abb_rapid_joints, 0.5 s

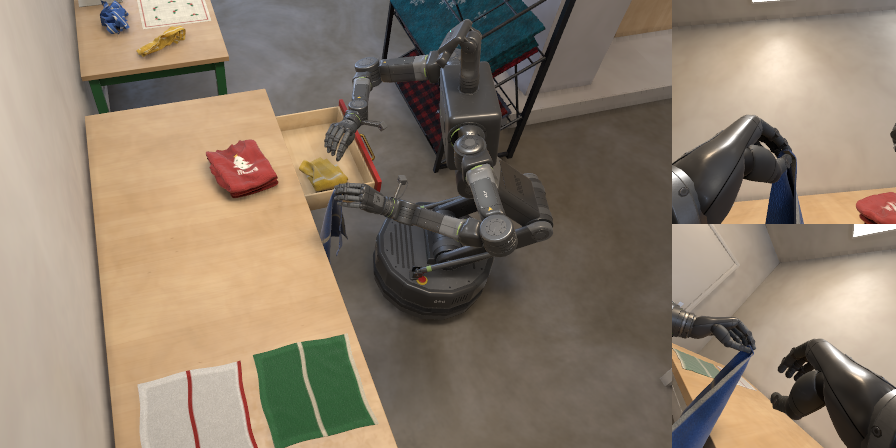R joints 78 19 -76 107 -11 -16 79, 478 196 981, 34 82 -47, 18 44 88, 31, tips 15 24 124, 21 70 125, 4 70 126, -13 71 122, -27 73 109. L joints 86 100 -101 135 -63 -56 160, 474 367 1000, 95 -24 -20, -28 -33 -90, 0, tips 15 -46 121, 20 -59 126, 4 -58 124, -12 -54 122, -28 -56 109. Torso joints 172. Base. Camera 563 1588 2383, -4 -62 -78, -100 0 6
T_ROB_R: MoveAbsJ [78.2,18.7,-76.3,107.0,-10.8,-16.1,79.3], vmax, fine, tool0;
T_ROB_R: g_MoveTo 31.2;
T_ROB_R: Set_thumb [14.6,23.8,124.0];
T_ROB_R: Set_index [21.5,69.9,125.4];
T_ROB_R: Set_middle [3.9,70.0,125.6];
T_ROB_R: Set_ring [-12.7,70.7,121.7];
T_ROB_R: Set_little [-27.0,72.6,109.4];
T_ROB_L: MoveAbsJ [85.9,99.7,-100.9,134.8,-63.0,-55.9,159.7], vmax, fine, tool0;
T_ROB_L: g_MoveTo 0.0;
T_ROB_L: Set_thumb [15.0,-46.4,121.4];
T_ROB_L: Set_index [20.3,-59.5,125.7];
T_ROB_L: Set_middle [4.3,-57.7,124.3];
T_ROB_L: Set_ring [-12.3,-53.6,121.7];
T_ROB_L: Set_little [-27.9,-56.2,109.5];
Set_torso [171.6];
Set_base [0.0,0.0,0.0];

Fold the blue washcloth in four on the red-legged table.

T_ROB_R: MoveAbsJ [75.1,20.7,-73.4,108.9,-11.0,-17.2,80.2], vmax, fine, tool0;
T_ROB_R: g_MoveTo 31.4;
T_ROB_R: Set_thumb [14.7,23.5,124.0];
T_ROB_R: Set_index [21.4,70.0,125.4];
T_ROB_R: Set_middle [3.9,69.9,125.5];
T_ROB_R: Set_ring [-12.7,71.4,121.7];
T_ROB_R: Set_little [-27.1,72.7,109.4];
T_ROB_L: MoveAbsJ [87.6,99.5,-96.7,136.5,-54.7,-51.6,151.5], vmax, fine, tool0;
T_ROB_L: Set_thumb [17.3,-59.1,115.6];
T_ROB_L: Set_index [19.8,-46.3,120.7];
T_ROB_L: Set_middle [4.0,-55.6,123.4];
T_ROB_L: Set_ring [-12.4,-53.6,121.7];
Set_base [0.0,0.1,0.0];
